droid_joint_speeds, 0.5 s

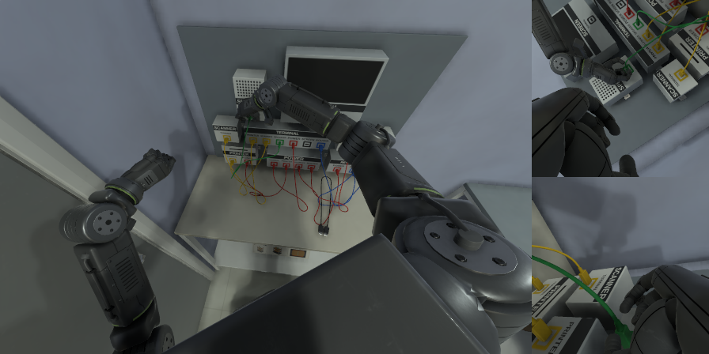R joints 67 39 -59 74 66 -54 -39, 695 -226 1190, 41 -25 -87, 52 85 0, 14, tips 13 20 92, 14 57 92, 5 36 59, -9 35 52, -18 34 47. L joints 11 2 -6 130 33 -62 -102, 539 97 1265, 98 5 -18, -5 100 0, 14, tips 14 -21 90, 14 -58 91, 5 -37 62, -8 -34 55, -18 -33 50. Torso joints 940. Base. Head -25 52. Camera 123 -33 1603, 56 -26 -79, -42 -91 0

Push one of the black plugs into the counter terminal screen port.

[0.00, 0.00, 0.00, 0.01, 0.00, 0.00, 0.01, 0.63, 0.003, -0.004, -0.002, -0.001, 0.003, -0.001, 0.000, 0.000, 0.000, 0.000, 0.001, 0.005, 0.000, 0.002, 0.001, 0.00, 0.00, 0.00, 0.00, 0.00, 0.00, 0.00, 0.82, 0.000, 0.000, 0.000, 0.000, 0.000, 0.000, 0.000, 0.000, 0.000, 0.000, 0.000, 0.000, 0.000, 0.000, 0.000, 0.000, 0.000, 0.000, 0.000, 0.00, 0.00]
